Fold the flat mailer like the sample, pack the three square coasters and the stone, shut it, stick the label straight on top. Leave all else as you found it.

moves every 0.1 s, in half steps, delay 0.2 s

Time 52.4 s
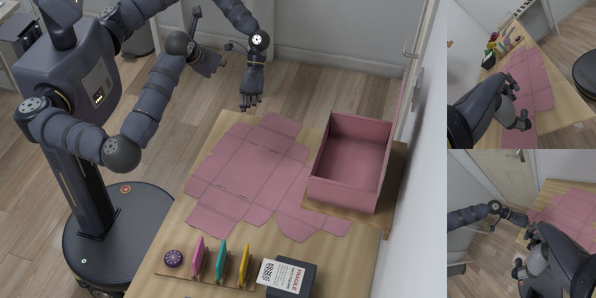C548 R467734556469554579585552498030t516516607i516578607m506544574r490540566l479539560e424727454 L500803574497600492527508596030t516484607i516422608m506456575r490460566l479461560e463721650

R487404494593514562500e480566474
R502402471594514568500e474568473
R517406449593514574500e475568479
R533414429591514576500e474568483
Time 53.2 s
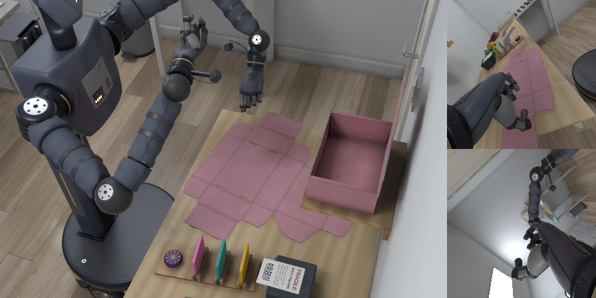C548 R469693546507421560527560575030t516516607i516578607m506544574r490540566l479539560e415753443 L500803574497600492527508596030t516484607i516422608m506456575r490460566l479461560e463721650

R555534412573510577500
R550562423567510578500e479558507
R543590434563508580500e477558509
R537618443558506587500e473554506
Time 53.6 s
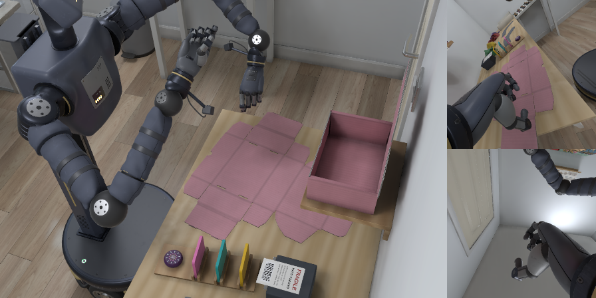C548 R483693525560420509510519598030t516516607i516578607m506544574r490540566l479539560e409765442 L500803574497600492527508596030t516484607i516422608m506456575r490460566l479461560e463721650

R526642450555506591500e468550504
R512664458551506594500e464546501
R495676466547504595500e459540497
R478676471545504593500e456532492
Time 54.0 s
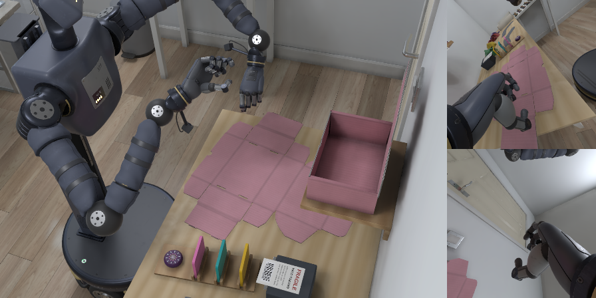C548 R493719511595474481515483597030t516516607i516578607m506544574r490540566l479539560e403776443 L500803574497600492527508596030t516484607i516422608m506456575r490460566l479461560e463721650

R462666475542506589500e456524490
R449652479540508583500
R439638484535510578500
R434620487532510572500
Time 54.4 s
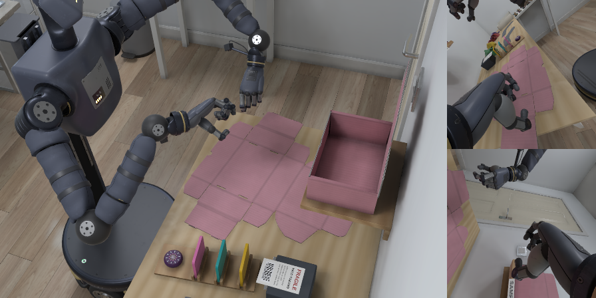C548 R489759504587546481536469588030t516516607i516578607m506544574r490540566l479539560e394784441 L500803574497600492527508596030t516484607i516422608m506456575r490460566l479461560e463721650

R434600487529510565500
R434584489524510559500
R438568492521510552500
R443554494516508544500
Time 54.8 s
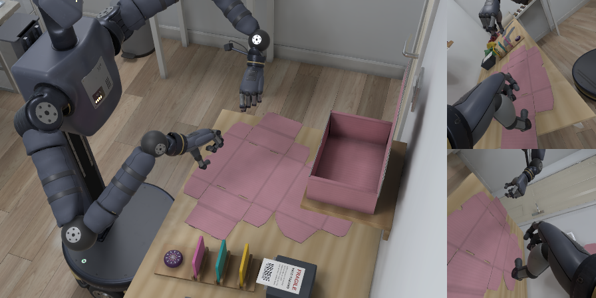C548 R474787501549587493557474578030t516516607i516578607m506544574r490540566l479539560e384786438 L500803574497600492527508596030t516484607i516422608m506456575r490460566l479461560e463721650

R451542497513508537500
R461530497510506529500
R471520498507504521500e490506501
R482512498506502513500
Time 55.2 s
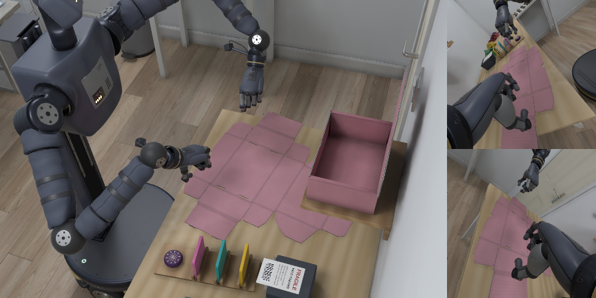C548 R460800500517598502569486571030t516516607i516578607m506544574r490540566l479539560e378786436 L500803574497600492527508596030t516484607i516422608m506456575r490460566l479461560e463721650

R492506499
R498500498500500502500
hold
hold
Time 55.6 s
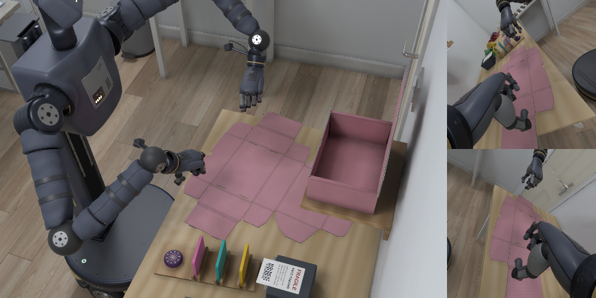C548 R455803500507600506572491569030t516516607i516578607m506544574r490540566l479539560e376787436 L500803574497600492527508596030t516484607i516422608m506456575r490460566l479461560e463721650

hold
hold
hold
R500500502
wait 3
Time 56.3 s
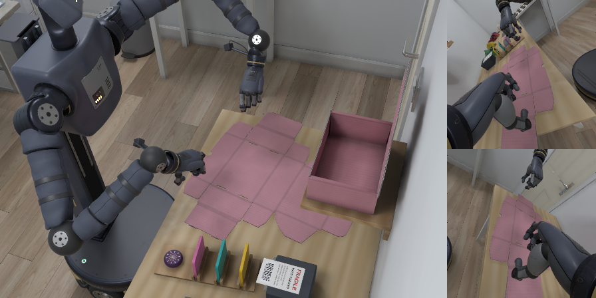C548 R455803500506600506572491569030t516516607i516578607m506544574r490540566l479539560e377787436 L500803574497600492527508596030t516484607i516422608m506456575r490460566l479461560e463721650

L500498502
L503496508
L507494519502496498500
L509490533504492497500
L510484547504490499500
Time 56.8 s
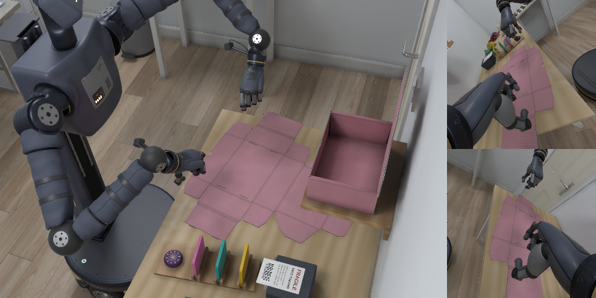C548 R455803500506600506572491569030t516516607i516578607m506544574r490540566l479539560e377787436 L500803575498600492527508596030t516484607i516422608m506456575r490460566l479461560e462721650

L512480559504488499500
L512478571506486497500
L509478580506484499500e458488546
L505478584504480499500
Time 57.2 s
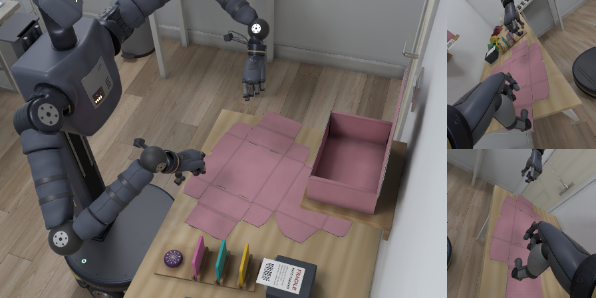C548 R455803500506600506572491569030t516516607i516578607m506544574r490540566l479539560e377787436 L503800586499600495519505598030t516484607i516422608m506456575r490460566l479461560e458720656

L502480587504478499500
L496484587502478502500
L490488586501476504500
L482496579499476506500e440528551
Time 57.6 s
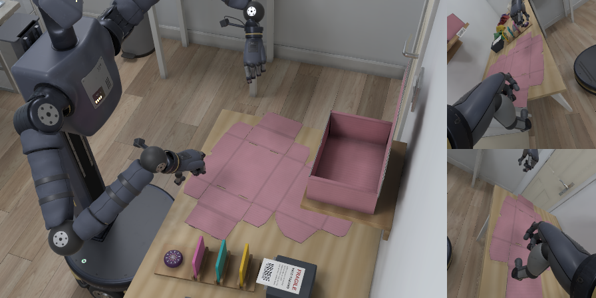C548 R455803500506600506572491569030t516516607i516578607m506544574r490540566l479539560e377787436 L503795604501600498505502600030t516484607i516422608m506456575r490460566l479461560e447719667

L479504567497478506500e440536547
L475510554493480507500e443554542
L471520538491480509500e446572536
L470528520489484512500
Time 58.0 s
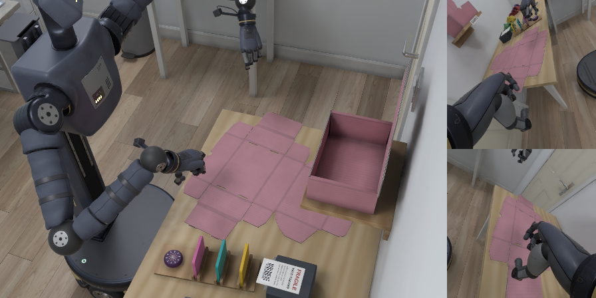C548 R455803500506600506572491569030t516516607i516578607m506544574r490540566l479539560e377787436 L499795620497600495487505599030t516484607i516422608m506456575r490460566l479461560e434726678

Re500502500 L474532502487490512500e468586514
L478534485487494510500e480590503
R500500500 L484534468489500508500e491596491
L488532457491504505500e500594482
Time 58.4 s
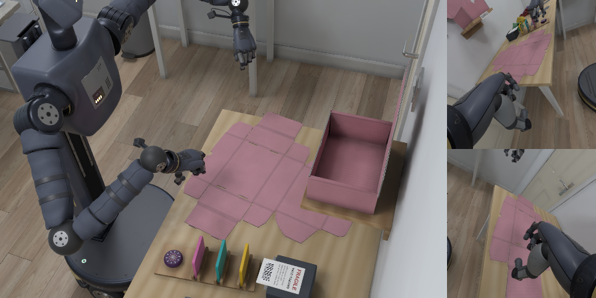C548 R455803500506600506572491569030t516516607i516578607m506544574r490540566l479539560e377787436 L493801622491598485476512596030t516484607i516422608m506456575r490460566l479461560e424743684

L497528448492510501500e514590470
L502524441494516499500e525582462
L508520436495520497500e536574453
L511514434499522494500e541564448
